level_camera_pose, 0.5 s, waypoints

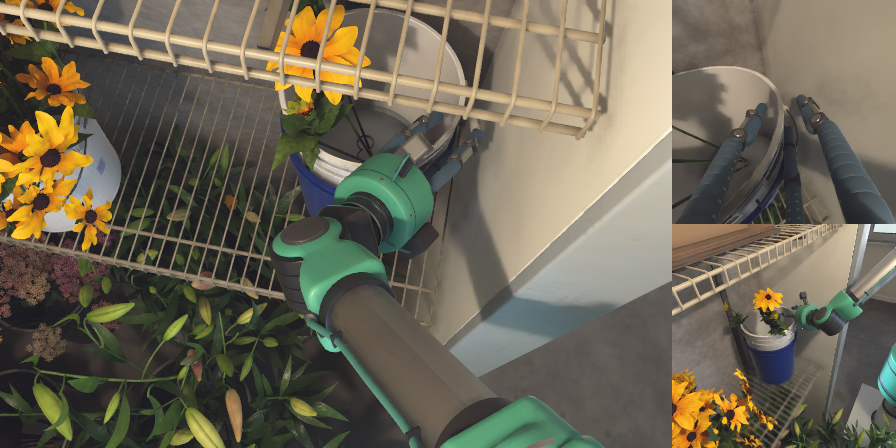R 155 744 384, 58 42 70, 76 -59 -27, 54. Camera 1065, 1 94 34, 100 -1 0
R539686346558542570576441473054

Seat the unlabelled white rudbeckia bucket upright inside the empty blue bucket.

R539676345558542570576441473056
